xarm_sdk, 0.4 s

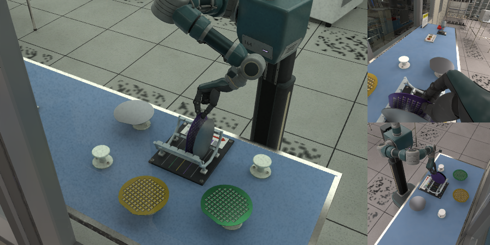R 441 64 177, 49 7 -87, 20 -98 3, 0, tips 15 40 124, 24 51 126, 7 52 125, -10 43 56, -21 40 52. Base. Camera 1197 742 981, -54 -55 -64, -71 70 0
arm.set_servo_cartesian([441.3, 64.3, 177.2, 178.2, -29.8, 12.2])
arm.set_gripper_position(0)
arm.move_thumb(15.0, 40.3, 123.8)
arm.move_index(24.0, 51.2, 125.6)
arm.move_middle(6.7, 52.1, 124.8)
arm.move_ring(-10.0, 43.3, 55.9)
arm.move_little(-20.9, 39.7, 52.4)
base.move(0.0, 0.0, 0.0)

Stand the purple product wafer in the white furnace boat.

arm.set_servo_cartesian([440.7, 64.5, 162.2, 178.2, -29.9, 12.2])
arm.move_thumb(16.9, 56.6, 117.3)
arm.move_index(21.8, 43.2, 122.1)
arm.move_middle(5.8, 44.5, 121.0)
arm.move_ring(-10.1, 43.5, 55.4)
arm.move_little(-20.2, 39.7, 52.9)
base.move(0.0, -0.1, 0.0)
